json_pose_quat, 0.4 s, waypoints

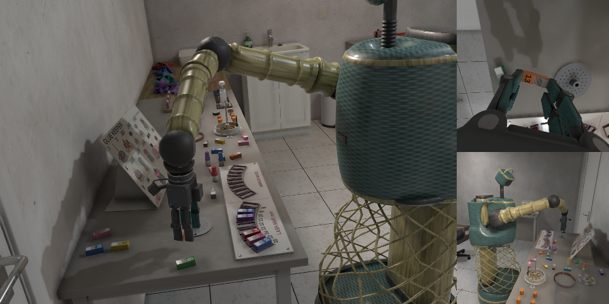R 748 221 869, 3 -6 -100, -43 -90 5, 47. Base. Camera 790 1151 1449, -17 -91 -38, -97 22 -9
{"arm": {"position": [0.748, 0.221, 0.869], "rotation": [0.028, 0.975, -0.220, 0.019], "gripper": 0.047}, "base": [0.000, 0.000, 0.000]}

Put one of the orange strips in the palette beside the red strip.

{"arm": {"position": [0.688, 0.212, 0.869], "rotation": [0.059, 0.989, 0.133, 0.010], "gripper": 0.043}}
